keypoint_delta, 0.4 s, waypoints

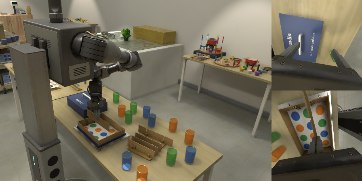R -211 721 1161, 2 100 -2, -74 0 -67, 2. L -321 659 1601, 0 100 0, 79 0 62, 110. Base. Camera 1654, 2 41 91, 100 -4 0

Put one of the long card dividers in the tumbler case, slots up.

R489510505503499489510499495 L501500500500499499500499499 B500500500
